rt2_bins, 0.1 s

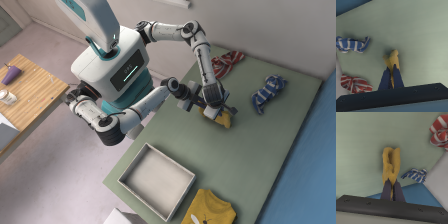R 506 105 152, 50 35 -79, 0 91 41, 7. L 563 105 150, 0 27 -96, -1 -96 -27, 9. Base. Camera 770 -321 1004, -43 30 -85, 80 57 -20

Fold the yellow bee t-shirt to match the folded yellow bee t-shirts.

0 128 124 127 129 128 128 247 128 124 127 127 128 128 239 128 128 128
